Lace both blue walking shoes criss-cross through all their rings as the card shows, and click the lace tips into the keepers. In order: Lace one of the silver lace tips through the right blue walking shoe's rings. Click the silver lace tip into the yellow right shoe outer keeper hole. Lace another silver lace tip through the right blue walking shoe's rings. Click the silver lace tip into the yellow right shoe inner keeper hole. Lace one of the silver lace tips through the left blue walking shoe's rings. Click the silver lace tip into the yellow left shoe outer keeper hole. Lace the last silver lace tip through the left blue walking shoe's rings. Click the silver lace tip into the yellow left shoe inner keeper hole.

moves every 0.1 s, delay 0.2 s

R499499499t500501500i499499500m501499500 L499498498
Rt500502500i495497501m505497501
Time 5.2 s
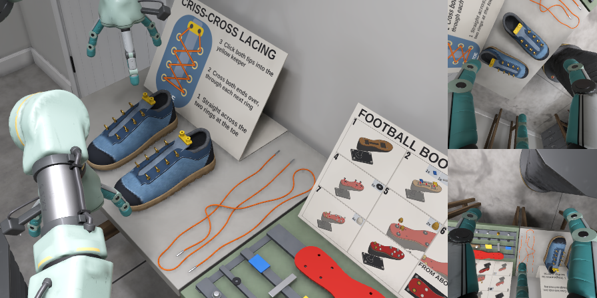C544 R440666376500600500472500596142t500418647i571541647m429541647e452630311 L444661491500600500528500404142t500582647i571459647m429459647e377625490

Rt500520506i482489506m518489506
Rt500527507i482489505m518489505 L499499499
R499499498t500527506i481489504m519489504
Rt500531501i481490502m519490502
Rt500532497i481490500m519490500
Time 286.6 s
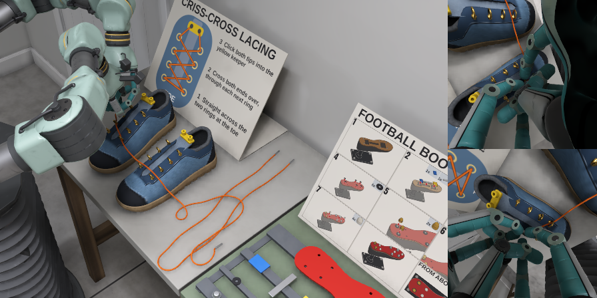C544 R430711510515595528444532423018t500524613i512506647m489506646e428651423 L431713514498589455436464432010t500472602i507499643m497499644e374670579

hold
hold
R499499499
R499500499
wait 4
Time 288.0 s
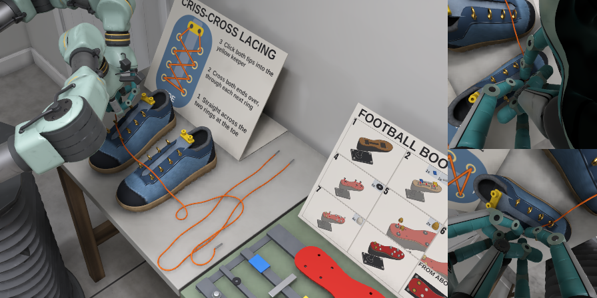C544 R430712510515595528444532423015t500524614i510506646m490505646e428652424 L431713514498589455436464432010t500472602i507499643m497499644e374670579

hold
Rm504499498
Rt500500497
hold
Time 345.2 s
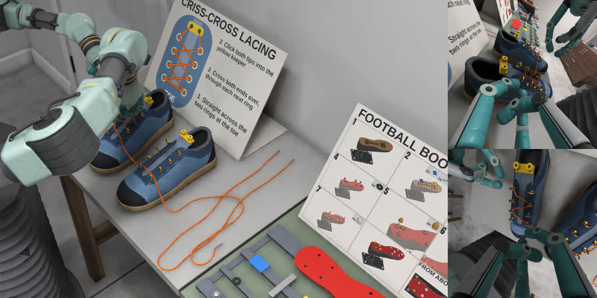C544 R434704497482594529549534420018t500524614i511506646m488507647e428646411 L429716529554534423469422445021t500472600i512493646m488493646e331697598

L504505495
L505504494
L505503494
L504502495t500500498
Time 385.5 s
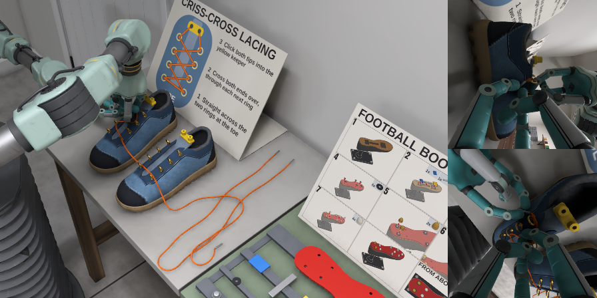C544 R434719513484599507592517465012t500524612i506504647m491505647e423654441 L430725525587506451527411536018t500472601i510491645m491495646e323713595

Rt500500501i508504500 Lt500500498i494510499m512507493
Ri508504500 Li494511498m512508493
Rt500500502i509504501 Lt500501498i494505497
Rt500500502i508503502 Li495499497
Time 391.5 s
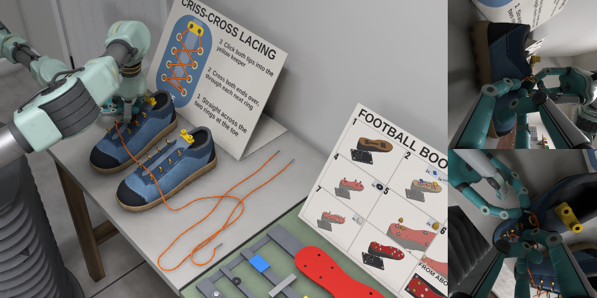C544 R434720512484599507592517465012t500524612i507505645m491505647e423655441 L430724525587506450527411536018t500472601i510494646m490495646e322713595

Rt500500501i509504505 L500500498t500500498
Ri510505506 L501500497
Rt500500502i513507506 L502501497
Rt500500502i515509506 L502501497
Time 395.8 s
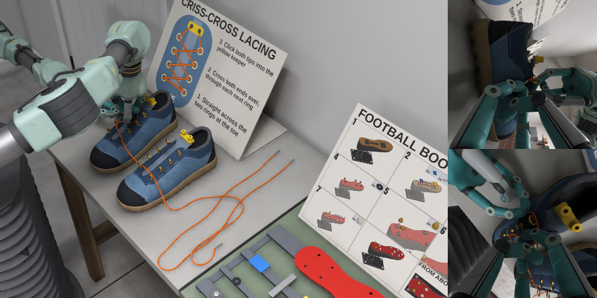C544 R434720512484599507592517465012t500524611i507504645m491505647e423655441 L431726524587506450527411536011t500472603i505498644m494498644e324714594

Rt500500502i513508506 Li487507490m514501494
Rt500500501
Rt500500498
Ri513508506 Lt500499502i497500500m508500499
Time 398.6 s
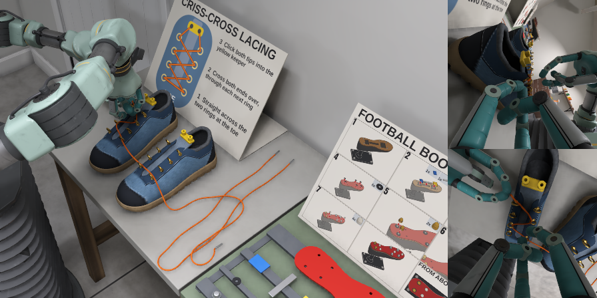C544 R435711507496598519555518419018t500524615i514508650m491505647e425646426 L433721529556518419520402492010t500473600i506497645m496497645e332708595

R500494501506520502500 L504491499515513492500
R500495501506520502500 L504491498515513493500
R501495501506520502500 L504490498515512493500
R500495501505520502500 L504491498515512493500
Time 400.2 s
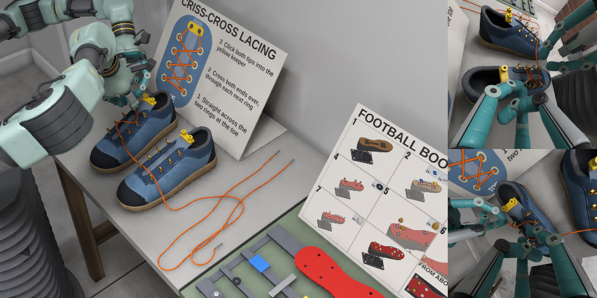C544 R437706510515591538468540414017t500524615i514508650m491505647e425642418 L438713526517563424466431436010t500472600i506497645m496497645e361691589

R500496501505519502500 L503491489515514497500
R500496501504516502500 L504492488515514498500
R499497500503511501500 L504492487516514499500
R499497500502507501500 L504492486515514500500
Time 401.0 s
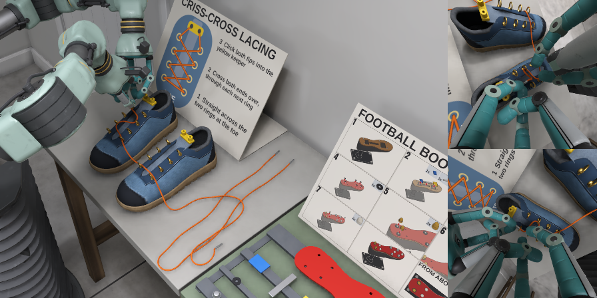C544 R437704511524589539440546434018t500524615i514508650m491505647e423638419 L440709520500585447441457432010t500473600i506497645m496497645e377675578

hold
L499498498502501500500
hold
hold
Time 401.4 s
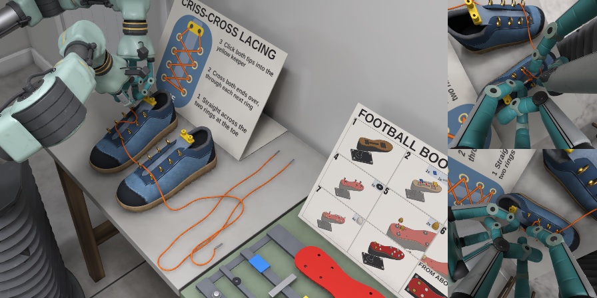C544 R437704511525589539440546434018t500524615i514508650m491505647e423638419 L441708518497589455435464433010t500472600i506497645m496497645e380671574

R499499498
hold
hold
hold
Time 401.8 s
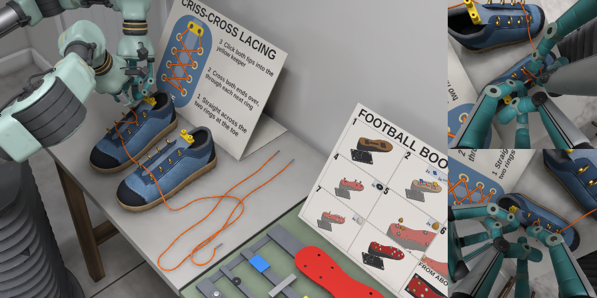C544 R437704511525589539440546434018t500524615i514508650m491505647e423638419 L441708518497590456435464433010t500473600i506497645m496497645e380670574

hold
hold
L498499498
hold
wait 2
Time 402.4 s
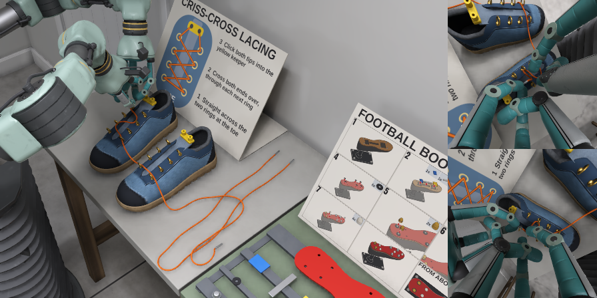C544 R437704511525589539440546434018t500524615i514508650m491505647e423638419 L441708518497590456435464433010t500472600i506497645m496497645e380670574

hold
hold
Ri501500499m497502500
Ri499499498
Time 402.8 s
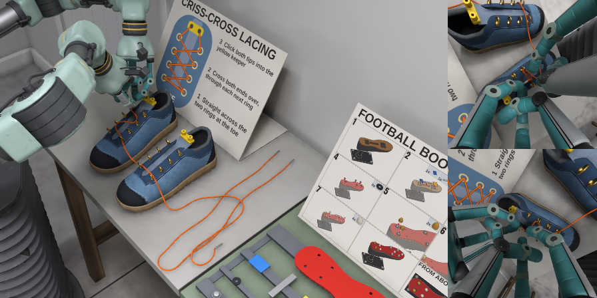C544 R437704511524589539440546434018t500524615i514508650m491505647e423638419 L441708518497590456435464433010t500473600i506497645m496497645e380670574

Ri499499497
Ri498499498
hold
hold
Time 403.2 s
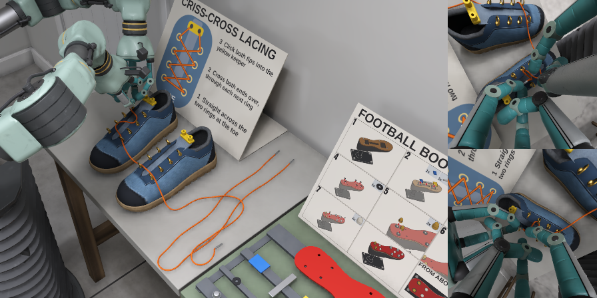C544 R437704511524589539440546434018t500524615i512507647m488507647e423638419 L441708518497590456435464433010t500472600i506497645m496497645e380670574

hold
hold
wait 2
R500500500502499499500
R501503502504498498500
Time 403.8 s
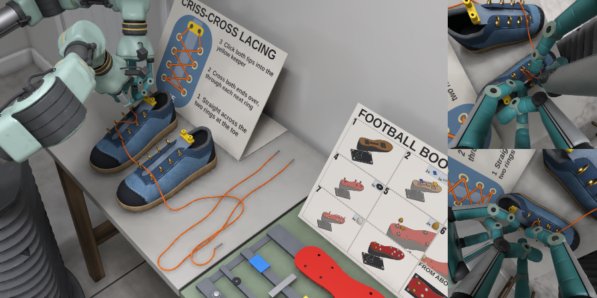C544 R437704511525589539440546434018t500524615i512507647m488507647e423638419 L441708518497590456435464433010t500473600i506497645m496497645e380670574

R503506504506497497500
R504509504507496497500
R504509504506497498500
R502508503505498499500
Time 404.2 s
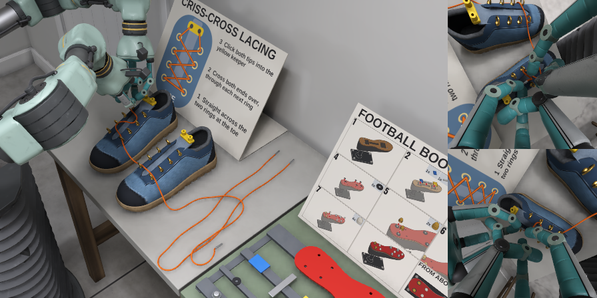C544 R437704512525587542442548434018t500524615i512507647m488507647e424639418 L441708518497590456435464433010t500472600i506497645m496497645e380670574

R500506502 L499498499
hold
R499501499
hold
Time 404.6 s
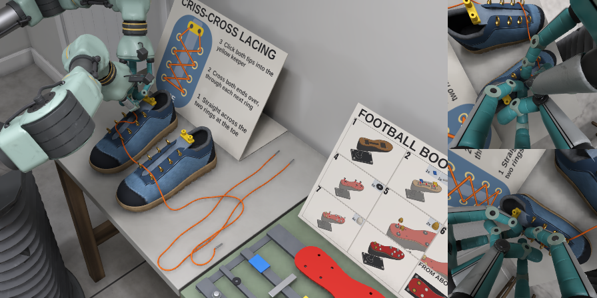C544 R439707514526584548445553436018t500524615i512507647m488507647e426643417 L441708518497590456435464433010t500472600i506497645m496497645e380670574

hold
hold
hold
R500498499
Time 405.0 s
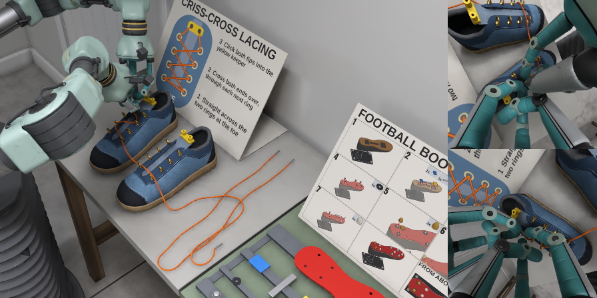C544 R439708514526584548445554436018t500524615i512507647m488507647e426643417 L441708518497590456435464433010t500473600i506497645m496497645e380670574

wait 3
Ri492496497m508495497
Ri491495496m510495496
hold
Ri494496497m507496496
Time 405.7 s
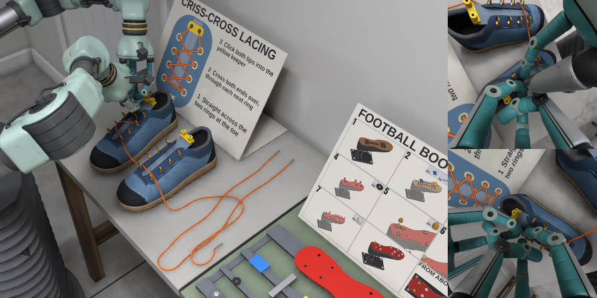C544 R439708514525584548445554436016t500524615i510506646m490506646e426643417 L441708518497590456435464433010t500473600i506497645m496497645e380670574

Ri491496496m509496495
Ri488495494m511495493
Rt500500497i485495491m514495491
Ri483495489m517495489 Lt500500501i496503497m502502497
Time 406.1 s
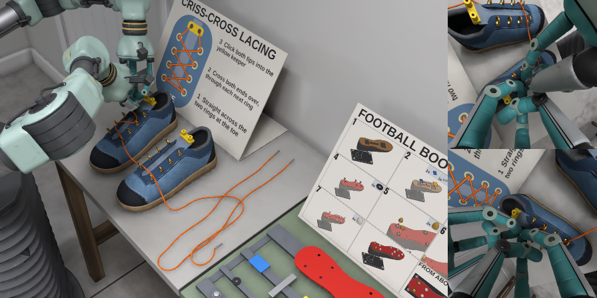C544 R439708514525584548445554436008t500524615i506502645m494502644e426643417 L441708518497590456435465433010t500472600i506497645m496497645e380670574

Rt500500497i483496489m518497489 Lt500499501i493505495m504504495
Lt500499502i491506493m505505495
Li488507491m508506493
Li487507490m511506492
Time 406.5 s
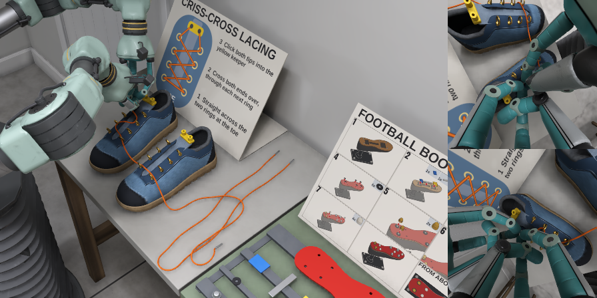C544 R439708514525584548445554436008t500524612i505501644m494501644e426643417 L441708518497590456435465433011t500472601i505497645m495497645e380670574

R500499500 Lt500501498i485507489m514505490
R500499500500500499500
hold
hold
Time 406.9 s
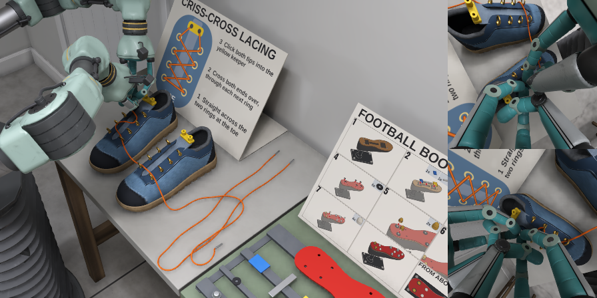C544 R439708514525584548445554436008t500524611i505501644m494501644e426643416 L441708518497590456435465433010t500472602i505499643m494499643e380670574

Li511494503m491495501
Lt500499501m492495500
Lm492496500
Lt500499502i507496503m495497502
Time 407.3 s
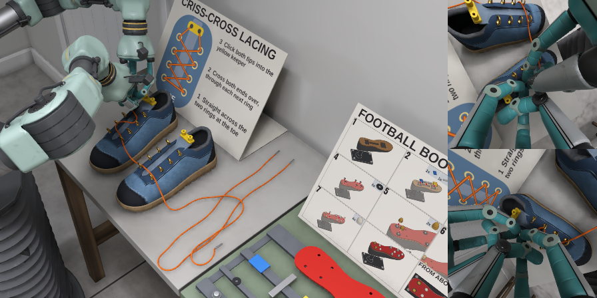C544 R439708514526584548446554436008t500524611i505501644m494501644e426643417 L441708518497590456435465433010t500473600i505498643m494499643e380670574

Li500499501m499498503
Lt500500501i497500500m502499503
Lt500501498
hold
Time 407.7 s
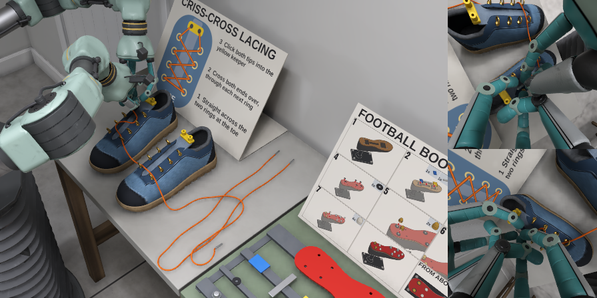C544 R439708514526584548446554436008t500524611i505501644m494501644e426643417 L441708518497590456435464433025t500471602i516493647m485494645e380670574

Lm501500500
hold
hold
hold
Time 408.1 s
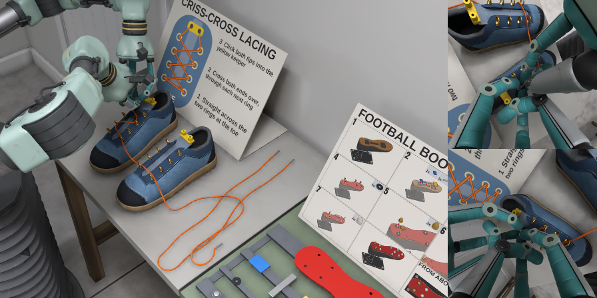C544 R439708514526584548446554436007t500524611i505501644m494501644e426643417 L441708518497590456435464433021t500472600i512493646m488494646e380670574

R496501498498499500500 L500496500t500499501
R493503498496498500500 L501494502t500499502
R488507498493497500500 L501493506499501499500
R485510498492496500500 L499495511498502498500
R484512500492496499500 L495500516497504497500
R485512502493497499500 L491505518497506496500t500501498
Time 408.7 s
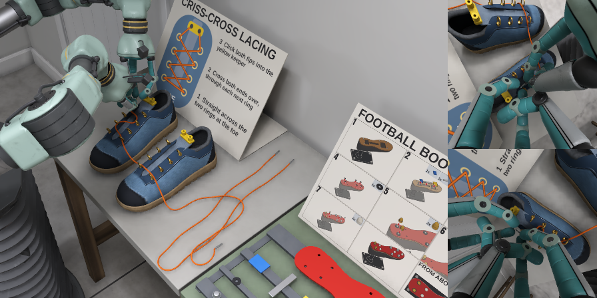C544 R437709514525585546447551433008t500524611i505501644m494501644e425642418 L441707519497589455434464433022t500471602i512493646m488494646e380669574

R489509503 L490507515498506496500
R493506503 L492505510498504497500
hold
L498500501
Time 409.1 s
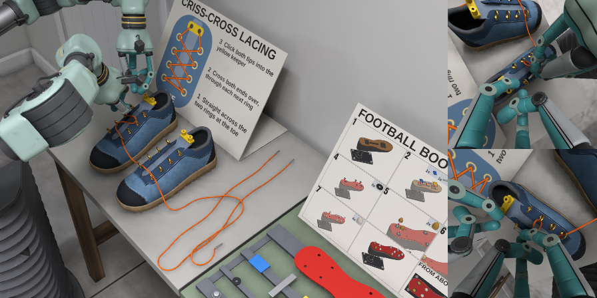C544 R433714514524589539450546427007t500524611i505501644m494501644e424642424 L439708525498588453430465438021t500472601i512493646m488494646e376671578

R499499499 Lt500500501
hold
Lt500499502
hold
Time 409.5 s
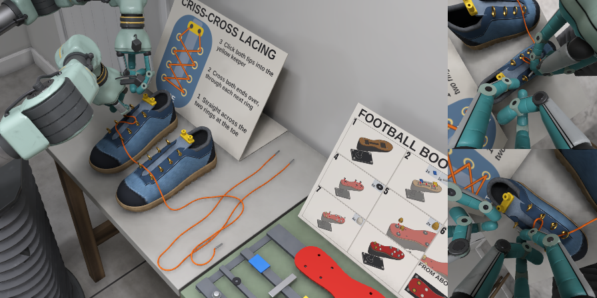C544 R432715515524589539450546427008t500524611i505501644m494501644e424642425 L438709526498587452428465440021t500472601i512493646m488494646e375672579

hold
Lt500500498
R499499499499500499500 L499499499501500501500
R499500500497500498500 L500499499501501504500
R499501501495501497500 L501501499502501508500
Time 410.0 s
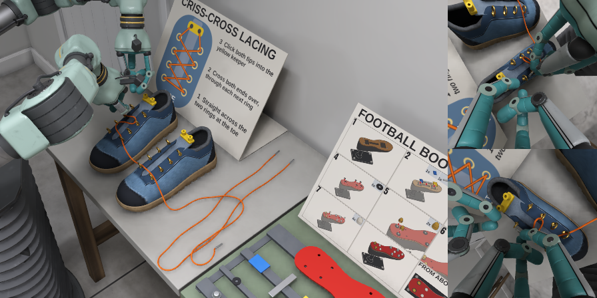C544 R432715515524589539450546427008t500524611i505501644m494501644e424642425 L438709526498587452428465440022t500471602i512493646m488494646e375672579

R500502501494501496500 L502502499503501513500
R501503501495501497500 L502502499503501514500t500500501
R501502501 L502502498503501513500t500500502
L501500498502501509500
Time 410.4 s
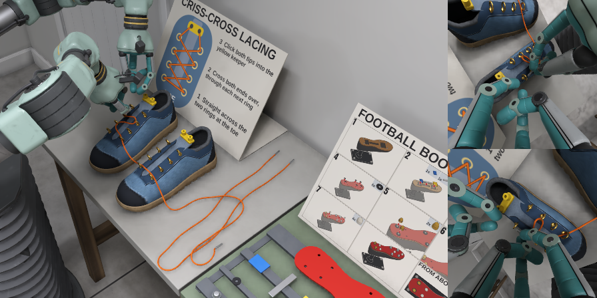C544 R432715515527590535450544425008t500524611i505501644m494501644e422641428 L438710526491588453431461440021t500472600i512493646m488493646e378671576

hold
R499499499 L499499499501500502500
Lt500500498
hold
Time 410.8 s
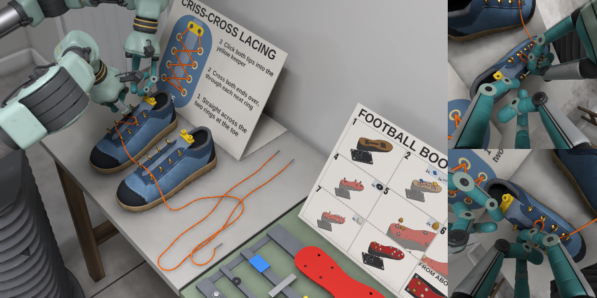C544 R433716516528590532451542424008t500524611i505501644m494501644e421641430 L439711526480587455435454440021t500472602i512493646m488493646e383668571

hold
hold
hold
R500499499 Lt500500501
R500499500500500499500
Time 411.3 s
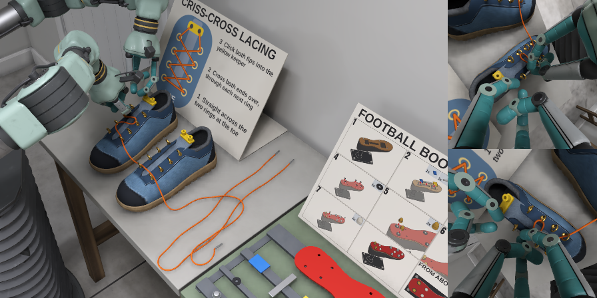C544 R433716516528590532451542424007t500524611i505501644m494501644e421641430 L439711526479587456435454439021t500472600i512493646m488493646e383668570

R501500501 Lt500500502
R502500502502501498500
R502500502505502497500
R501501501509503495500 Lt500500498
R500502500512504493500
